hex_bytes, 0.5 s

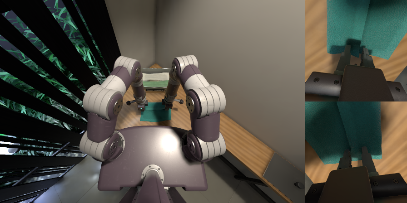R 114 832 371, 0 100 1, -1 -1 100, 26. L -81 832 361, 0 100 1, 0 1 -100, 26. Base. Head 0 63. Camera 1666, 0 89 45, 100 0 0

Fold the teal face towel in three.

7F97F6797800800800B828028037A5800800800B94800800800800800
